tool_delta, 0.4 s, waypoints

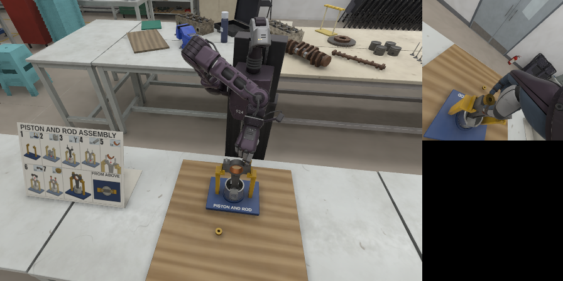R 122 558 509, -1 100 0, -36 0 -93, 13, tips 11 21 104, 13 57 105, 5 36 57, -8 34 52, -18 33 46. Base. Camera 789, 0 68 74, 100 0 0

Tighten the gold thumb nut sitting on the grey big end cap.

R499500501500501400502t500499500i500501500m500500504r500500502l500500501 B500500500
